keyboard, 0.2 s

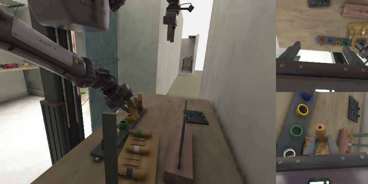R -28 245 576, 51 74 44, 82 -57 0, 27. L 176 -70 792, 0 100 0, -34 0 -94, 110. Base. Camera 379, 1 28 96, 100 -2 0

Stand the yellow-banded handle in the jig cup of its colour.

R> a2 f2 w19 i6 e4 j4 x27
